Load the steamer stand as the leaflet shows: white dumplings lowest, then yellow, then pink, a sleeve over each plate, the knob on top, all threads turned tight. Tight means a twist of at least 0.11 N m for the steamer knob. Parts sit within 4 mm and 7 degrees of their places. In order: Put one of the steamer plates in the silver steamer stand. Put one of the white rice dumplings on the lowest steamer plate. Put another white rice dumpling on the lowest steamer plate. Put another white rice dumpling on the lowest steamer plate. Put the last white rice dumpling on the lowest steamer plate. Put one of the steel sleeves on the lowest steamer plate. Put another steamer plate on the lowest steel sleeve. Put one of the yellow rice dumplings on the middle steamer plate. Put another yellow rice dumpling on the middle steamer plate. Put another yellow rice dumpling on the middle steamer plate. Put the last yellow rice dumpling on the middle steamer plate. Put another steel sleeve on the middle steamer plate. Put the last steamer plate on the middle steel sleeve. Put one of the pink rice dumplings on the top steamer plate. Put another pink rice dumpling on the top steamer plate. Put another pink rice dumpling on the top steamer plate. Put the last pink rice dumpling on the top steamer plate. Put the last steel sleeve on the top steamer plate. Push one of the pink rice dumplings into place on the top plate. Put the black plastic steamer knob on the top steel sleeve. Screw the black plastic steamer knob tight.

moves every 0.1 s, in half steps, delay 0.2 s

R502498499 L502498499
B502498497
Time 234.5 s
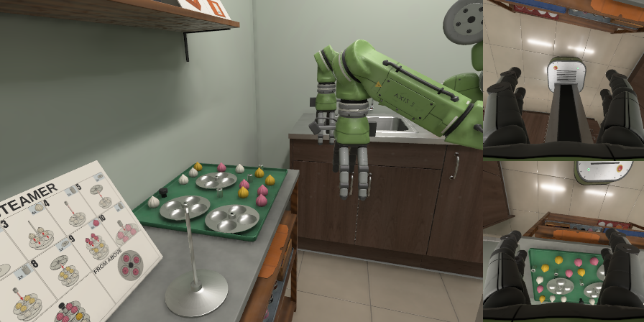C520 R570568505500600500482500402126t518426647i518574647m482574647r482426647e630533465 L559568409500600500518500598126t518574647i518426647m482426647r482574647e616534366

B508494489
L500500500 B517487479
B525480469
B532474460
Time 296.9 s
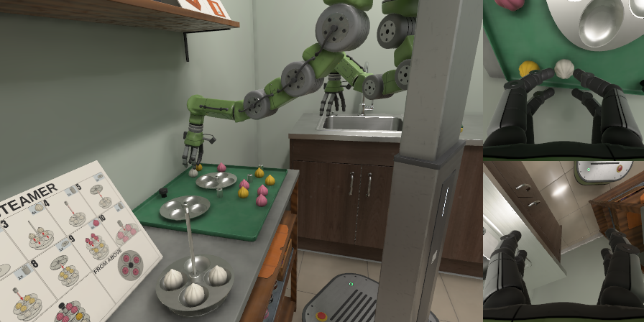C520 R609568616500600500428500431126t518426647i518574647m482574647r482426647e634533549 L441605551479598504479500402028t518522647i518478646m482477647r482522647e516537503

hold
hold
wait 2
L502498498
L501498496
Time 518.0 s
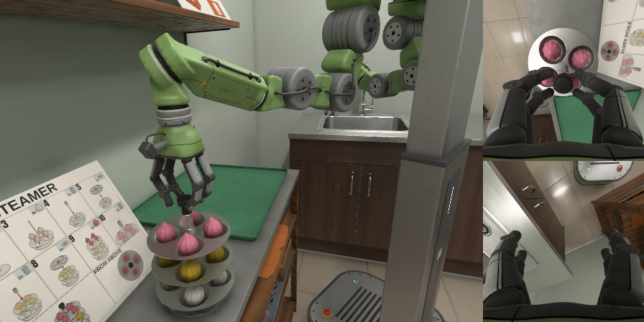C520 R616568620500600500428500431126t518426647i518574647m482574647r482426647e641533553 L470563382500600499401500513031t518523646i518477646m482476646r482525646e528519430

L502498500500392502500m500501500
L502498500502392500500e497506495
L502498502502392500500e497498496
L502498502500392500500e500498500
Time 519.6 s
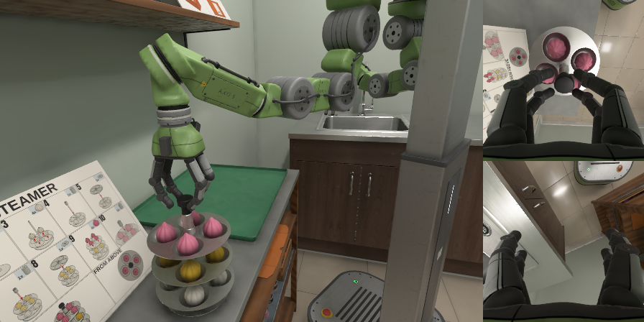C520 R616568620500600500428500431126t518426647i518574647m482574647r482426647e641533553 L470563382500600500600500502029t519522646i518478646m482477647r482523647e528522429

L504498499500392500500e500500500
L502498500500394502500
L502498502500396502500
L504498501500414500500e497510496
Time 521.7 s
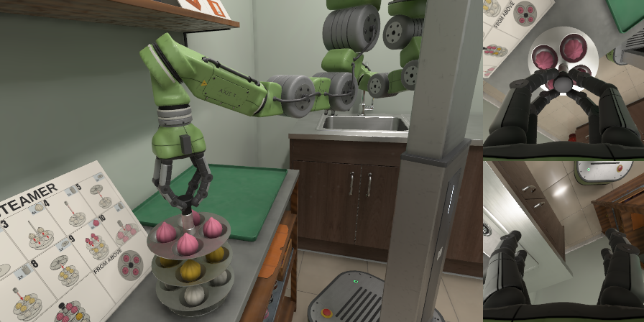C520 R616568620500600500428500431126t518426647i518574647m482574647r482426647e641533553 L470563382500600500594500533010t519513645i518486645m482489646r482511645e528521429

L504496501500606500500r500480490
L505496503500606500500m500519490
L505496503500606500500r500482491
L505498503500606500500
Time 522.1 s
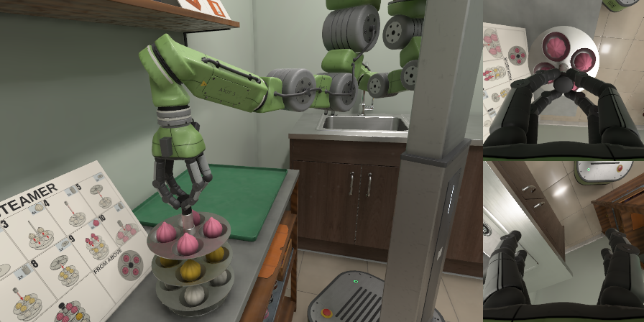C520 R616568620500600500428500431126t518426647i518574647m482574647r482426647e641533553 L470563382500600500584500446008t519511645i518488645m482491645r482509645e529517430

L504498501500606500500
L504496501500606500500
L504496501500604500500e500500500
L506498501498606500500
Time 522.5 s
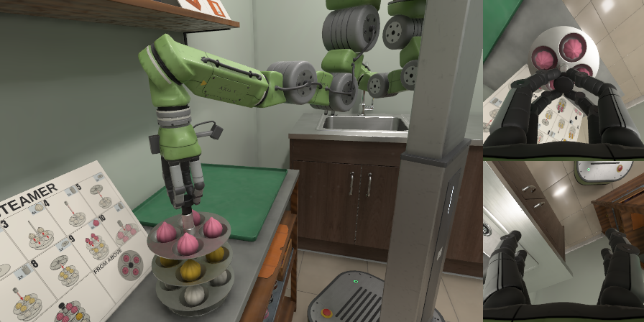C520 R616568620500600500428500431126t518426647i518574647m482574647r482426647e641533553 L470563382500600500529500404008t519511645i518488645m482491645r482509645e529513430

L506496501498606500500e500502500
L506496501500606500500e500500498
L506498499500606500500e500500498
L506498499500606500500e500500498
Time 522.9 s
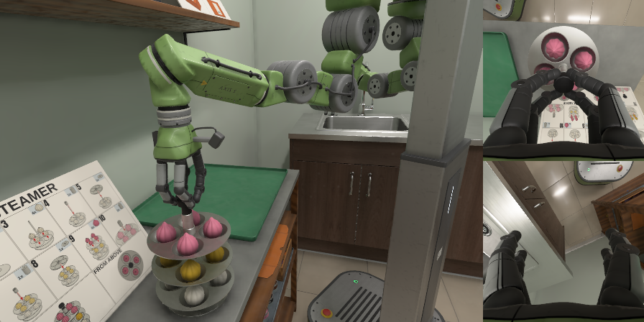C520 R616568620500600500428500431126t518426647i518574647m482574647r482426647e641533553 L470563383500600500451500413008t519512645i518488645m482491645r482509645e530514431

L504496499500606500500e500504498
L504496499500606500500
L504496499498606500500e500500500
L504498499498606500500e500504500
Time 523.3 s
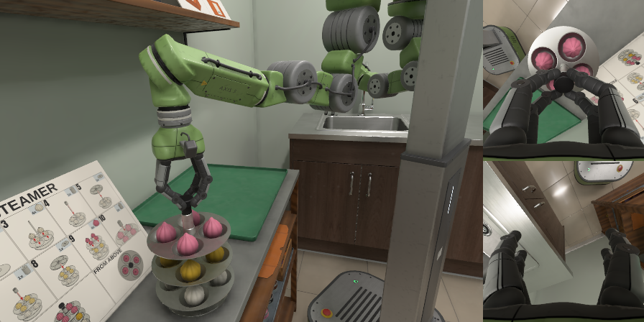C520 R616568620500600500428500431126t518426647i518574647m482574647r482426647e641533553 L470563383500600500403500476008t520511645i518488645m482491645r482509645e529514430

L504498499500606500500e500500498
L502498500500606500500e500500498
L502498500500606500500e500498498
L502496500500604500500e500498498
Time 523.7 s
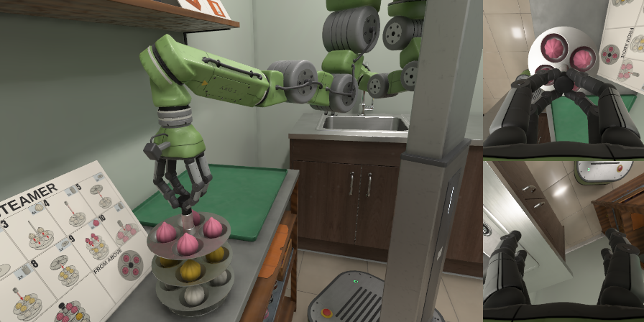C520 R616568620500600500428500431126t518426647i518574647m482574647r482426647e641533553 L470563383500600499415500553008t520511645i518488645m482491645r482509645e530514431

L502498500500584500500
L502498500500560500500
L502496502500532500500
Lt498492496i501513494m501511495r501489495
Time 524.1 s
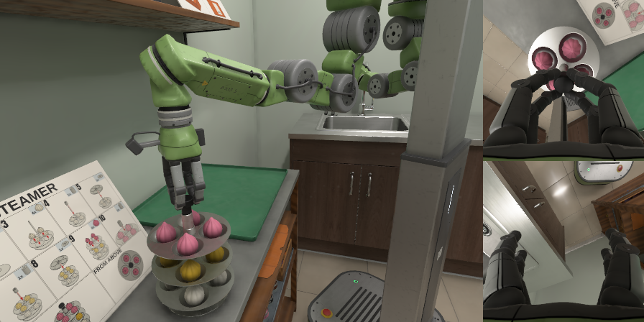C520 R616568620500600500428500431126t518426647i518574647m482574647r482426647e641533553 L471563382500600500466500594008t520511645i518488645m482491645r482509645e530513430

Li501513494m501511495r501489495
Lt498490496i501516493m501514494r501487494
Lt499492496i501514494m501512494r501489495
Li501514494m501512494r501489495
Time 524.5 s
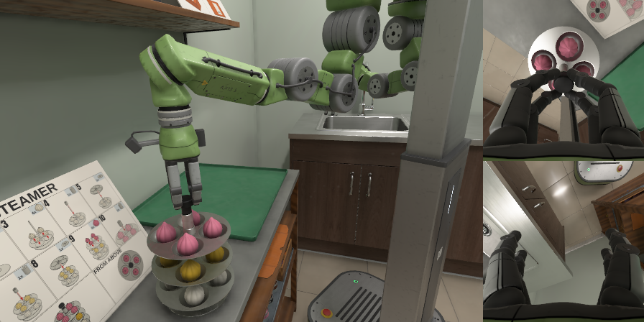C520 R616568620500600500428500431126t518426647i518574647m482574647r482426647e641533553 L470563382500600500467500595009t519512645i518487645m482490645r482509645e530513431

Lt499496498i501507497m501506497r501494498
Lt500499500i500501500m500501500r500499500
L502498500500498502500t500501500i500499500m500499500r500501500
L502498500500496502500t500502500i500499500m500499500r500502500
L502498500500486500500t500502500i500498500m500498500r500502500
L502498500500468500500t500503500i500498500m500497500r500503500
L502498500500442500500t499508500i500492500m500489500r500511500
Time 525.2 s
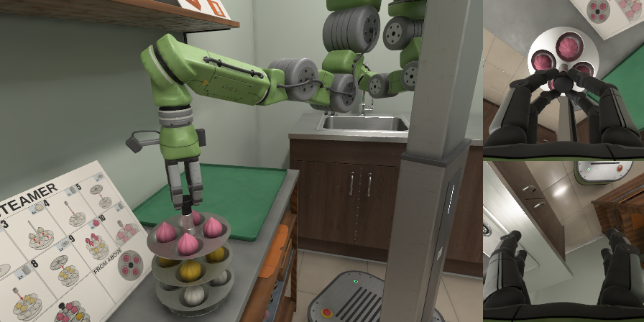C520 R616568620500600500428500431126t518426647i518574647m482574647r482426647e641533553 L470563382500600500463500593013t519514645i518485646m482489646r482511645e530513430

L502498500502414500500t499510501i500491500m500487500r500513501
L502498500502396500500t499507501r500514501
L502498502500392500500t500502501i500497501m500496501r500505501
L504500501500392500500i500500501m500500501r500500501
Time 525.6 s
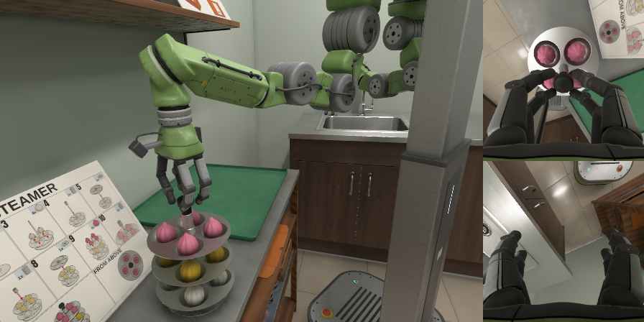C520 R616568620500600500428500431126t518426647i518574647m482574647r482426647e641533553 L470563382500600501417499556030t518523646i518477646m482477646r482522646e529516430

L504500501500392500500
L504498499500392500500
L502498500500392500500
L502498500500392500500
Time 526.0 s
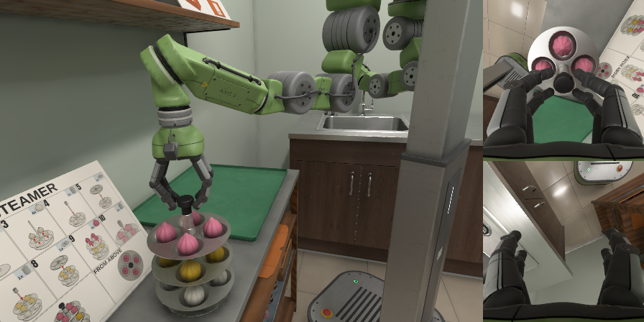C520 R616568620500600500428500431126t518426647i518574647m482574647r482426647e641533553 L470563383499600500403500477030t519523646i518477647m482477647r482523647e528521429

L502498500500394500500e497504496
L502498500502394500500e500496498
L502498502502392500500e500496500
L504498501500392500500e500500498
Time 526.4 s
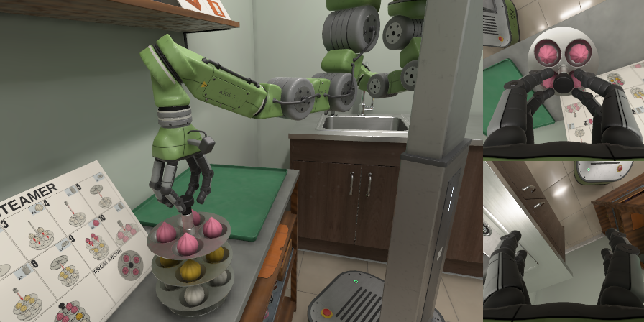C520 R616568620500600500428500431126t518426647i518574647m482574647r482426647e641533553 L470563382500600500460500409030t519523646i518477647m482477647r482523647e528523429

L504496499500392500500e500500498
L502498500500394500500e500500498
L502498500500392500500e500498500
L502498502500392500500e500498500
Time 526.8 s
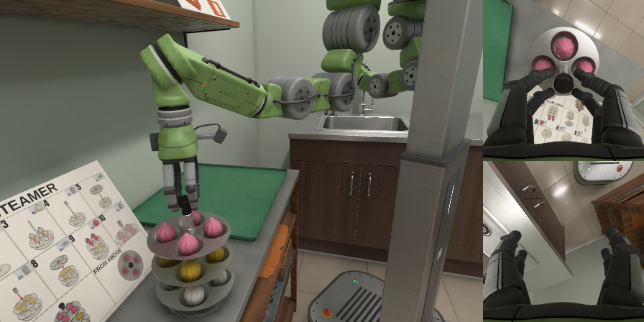C520 R616568620500600500428500431126t518426647i518574647m482574647r482426647e641533553 L470563382500600500539500408030t519523646i518477647m482477647r482523647e528523429

L502498500502392500500e500498500
L504500499502392500500e500500498
L504498499500392500500e500502500
L502498500500392500500e500502500
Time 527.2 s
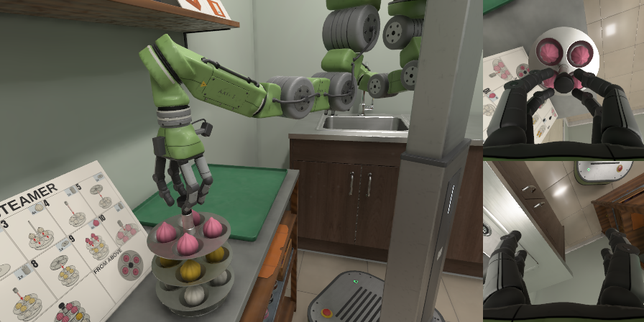C520 R616568620500600500428500431126t518426647i518574647m482574647r482426647e641533553 L470563382500600500594500466030t519523646i518477647m482477647r482523647e528522429

L502498502500392502500e500500500
L502498502500392500500e500500500
L504498499500392500500e500502498
L504498499500392500500e500502500
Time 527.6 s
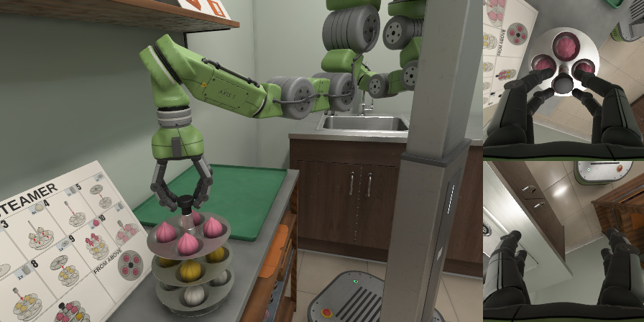C520 R616568620500600500428500431126t518426647i518574647m482574647r482426647e641533553 L470563382500600500593500537030t519523646i518477647m482477647r482523647e528523429

L502496500500392500500
L502496500500404502500
L502498502500426502500
L504500501500452500500
